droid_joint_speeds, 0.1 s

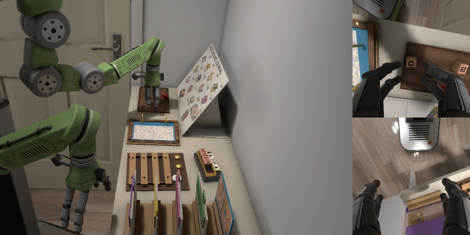R joints -19 -46 92 72 106 164 35, 376 -95 101, 0 0 -100, 0 100 0, 126, tips 18 -74 147, 18 74 147, -18 74 147, -18 -74 147. L joints 60 -14 78 44 128 138 6, 294 570 50, 0 0 -100, -48 88 0, 44, tips 18 30 146, 18 -30 147, -18 -29 147, -18 30 147. Torso joints 683. Base. Camera 715 -569 743, -21 82 -54, 95 30 8

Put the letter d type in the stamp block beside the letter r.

[0.00, 0.00, 0.00, -0.01, 0.00, 0.00, 0.00, 0.00, 0.000, 0.000, 0.000, 0.000, 0.000, 0.000, 0.000, 0.000, 0.000, 0.000, 0.000, 0.000, -0.03, 0.06, -0.23, 0.04, 0.15, -0.22, 0.01, 0.70, 0.000, -0.059, 0.000, 0.000, 0.061, 0.001, 0.000, 0.053, -0.001, 0.000, -0.057, 0.001, -0.001, 0.000, 0.000, 0.00]
